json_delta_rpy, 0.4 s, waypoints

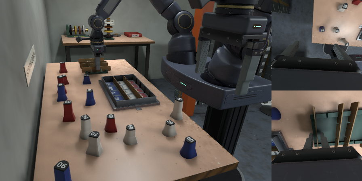R 461 -318 36, 0 0 -100, -1 -100 0, 22. L 341 400 229, 0 0 -100, 0 -100 0, 110. Base. Camera 643 700 364, -34 -85 -41, -93 35 5

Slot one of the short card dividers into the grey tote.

{"right": {"position": {"x": 0.2, "y": 0.2, "z": 0.5}, "rotation": {"roll": 0.0, "pitch": -0.1, "yaw": 0.0}, "grip": 0.00}, "left": {"position": {"x": 0.0, "y": -0.1, "z": 0.0}}}
